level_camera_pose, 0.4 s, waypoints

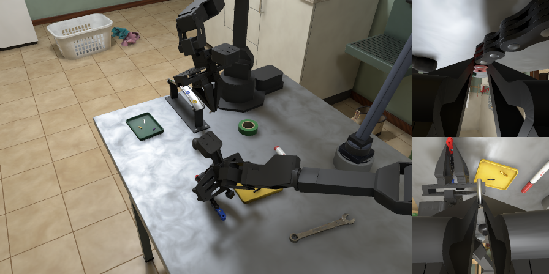R 12 473 683, 26 91 -33, 73 4 69, 4. L -25 653 620, -54 62 56, -69 5 -72, 13. Camera 1538, -1 64 77, 100 2 0
R503618421526591467573504569004 L494663405446562556431505428013

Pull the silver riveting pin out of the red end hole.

R503618421526591467573504569000 L494668405447567552430501429028
